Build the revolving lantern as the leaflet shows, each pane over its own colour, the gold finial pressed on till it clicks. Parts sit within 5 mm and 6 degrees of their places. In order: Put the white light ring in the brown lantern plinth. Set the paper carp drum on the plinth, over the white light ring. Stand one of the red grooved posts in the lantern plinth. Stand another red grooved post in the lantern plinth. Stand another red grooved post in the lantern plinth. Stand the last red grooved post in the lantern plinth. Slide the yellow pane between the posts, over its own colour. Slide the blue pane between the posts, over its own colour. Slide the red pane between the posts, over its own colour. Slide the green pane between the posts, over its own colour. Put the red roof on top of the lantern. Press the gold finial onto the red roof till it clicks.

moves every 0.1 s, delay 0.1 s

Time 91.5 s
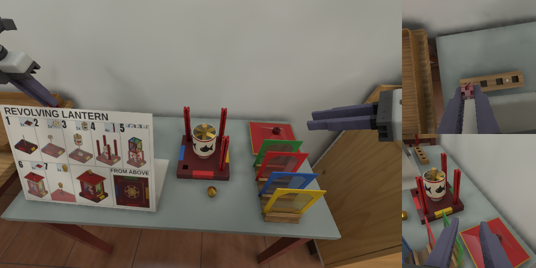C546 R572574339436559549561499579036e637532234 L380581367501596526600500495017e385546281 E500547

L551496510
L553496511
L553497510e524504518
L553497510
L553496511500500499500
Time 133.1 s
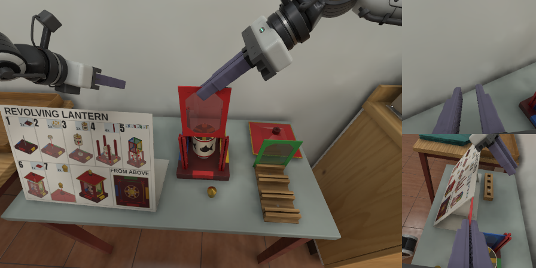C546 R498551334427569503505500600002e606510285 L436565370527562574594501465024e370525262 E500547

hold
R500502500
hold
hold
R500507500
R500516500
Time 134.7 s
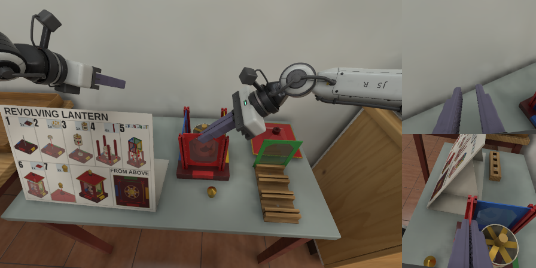C546 R498588334428569504505499600002e607525289 L436565370527562574594501465024e370525262 E500547

hold
hold
R500500501
hold
R500500500500500500522
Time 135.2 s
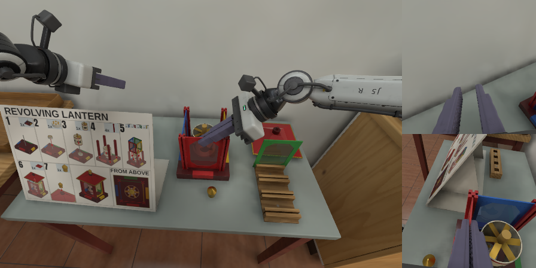C546 R499590334428569504505500600002e607526289 L436565370527562574594501465024e370525262 E500547

hold
hold
hold
hold
hold
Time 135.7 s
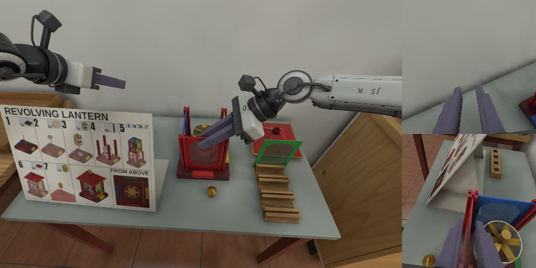C546 R499590334428569504505499600024e607526289 L436565370527562574594501465024e370525262 E500547

R500499500
R503492500
R507482500
R510467500
R513458500
R525467500500499500500
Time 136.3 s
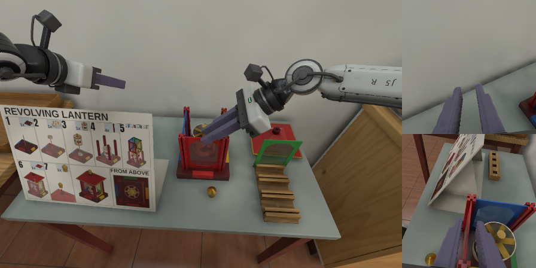C546 R502580334428569504505499600024e610521285 L436565370527562574594501465024e370525262 E500547

R540485501
R550501503499500501500
R553509504e522510476
R554512503e519509477
R554512503500499500500e516509479
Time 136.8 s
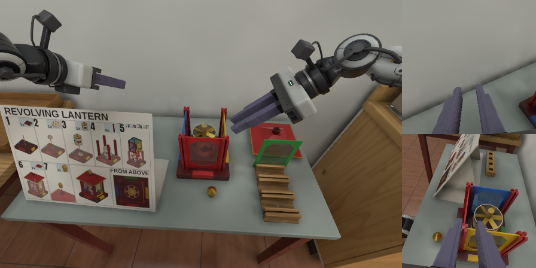C546 R526576336427568504505500600024e622525273 L436565370528562574594500465024e370525262 E500547

R554513503e514510480
R554513504e511508483
R553513503499500500500e508507487
R549511503e506504489
R537508502500500500500
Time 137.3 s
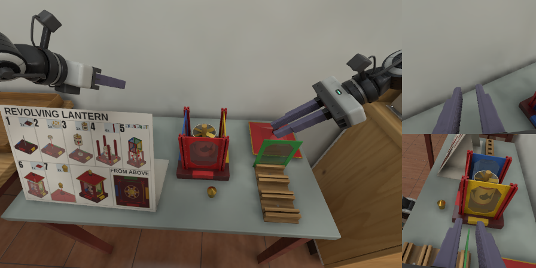C546 R555583337427568503504501600024e628529264 L436565370527562574594500465024e370525262 E500547

R524505502
R512503501
hold
R500500500
hold
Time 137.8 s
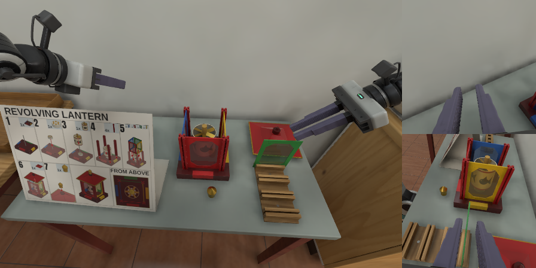C546 R564585338426568503504500600024e629530263 L436565370527562574594501465024e370525262 E500547

hold
R497508500501500500500
R494517499502500500500
R492522499502500500500
R490522499502500500500
R491519500
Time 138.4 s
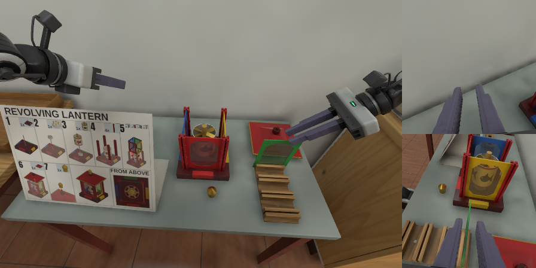C546 R561592338426568505504498600024e629532263 L436565370527562574594501465024e370525262 E500547

R493514500
R496508500
hold
hold
R501500500500500500476
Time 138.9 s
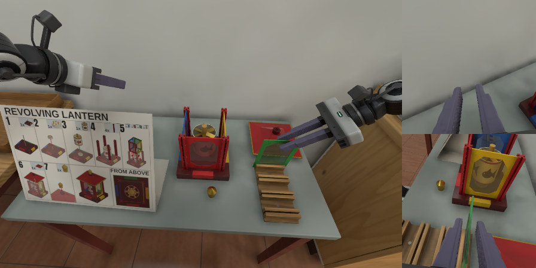C546 R559597338426568505504497600024e628534264 L436565370527562574594501465024e370525262 E500547

hold
hold
hold
hold
hold
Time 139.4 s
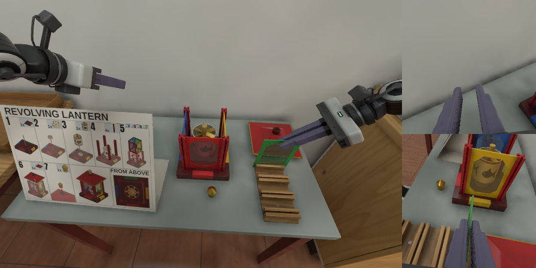C546 R559597338426568505504497600002e628534264 L436565370527562574594501465024e370525262 E500547

R500499500
R500493500
R499486500
R499479499
R500475499
